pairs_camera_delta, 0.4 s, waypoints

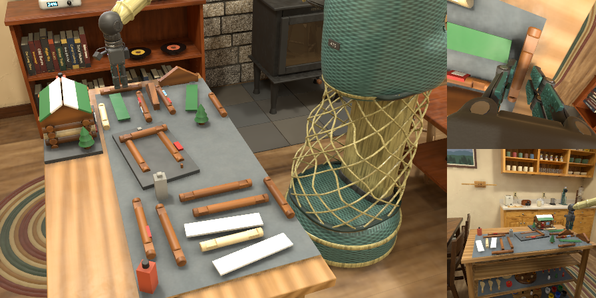R -403 -263 1771, 1 82 57, -33 -54 78, 31. Base. Camera 851, -1 -82 -57

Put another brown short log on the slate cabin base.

position x=+1 y=+20 z=+14 rotation rx=-0.1 ry=+0.3 rz=+0.2 | base forward=+0 left=+0 turn_left=+0.0
